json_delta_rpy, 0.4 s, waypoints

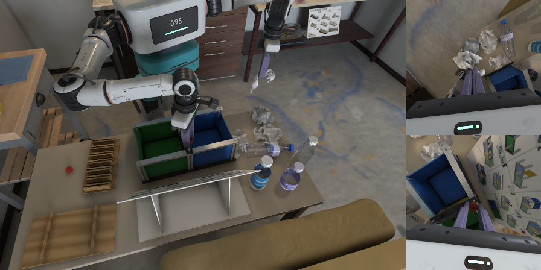R 470 -167 972, 0 0 -100, 58 -81 0, 27. L 398 251 1038, 0 -1 -100, 76 -65 0, 2. Base. Camera 892 -409 1616, -50 36 -79, 58 82 1

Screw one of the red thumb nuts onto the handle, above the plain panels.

{"right": {"position": {"x": 0.0, "y": 0.2, "z": -27.4}, "rotation": {"roll": -0.4, "pitch": 0.4, "yaw": 0.0}, "grip": 0.00}, "left": {"position": {"x": -0.2, "y": -0.1, "z": 0.1}, "rotation": {"roll": -0.5, "pitch": -0.2, "yaw": 0.0}, "grip": 0.00}, "base": {"forward": 0.1, "left": 0.0, "turn_left": 0.0}}
